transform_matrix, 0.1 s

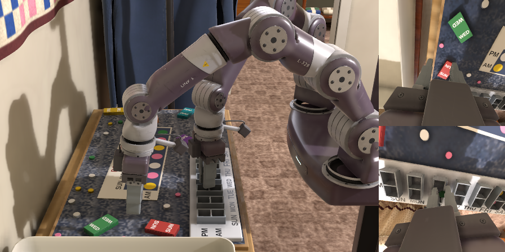R 381 103 840, 1 0 -100, 35 -94 0, 15. L 540 268 890, 9 1 -100, 0 -100 -1, 40. Base. Camera 430 1117 1466, 0 -90 -43, -100 0 0
right matrix: 0.938 0.346 0.007 0.381 0.346 -0.938 0.001 0.103 0.007 0.002 -1.000 0.840; gripper: 0.015
left matrix: 0.996 -0.002 0.090 0.540 -0.003 -1.000 0.006 0.268 0.090 -0.006 -0.996 0.890; gripper: 0.040
base: 0.000 0.000 0.000

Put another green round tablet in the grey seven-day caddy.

right matrix: 0.938 0.346 0.006 0.381 0.346 -0.938 0.006 0.102 0.008 -0.004 -1.000 0.838; gripper: 0.013
left matrix: 0.996 -0.002 0.090 0.540 -0.003 -1.000 0.006 0.268 0.090 -0.007 -0.996 0.890
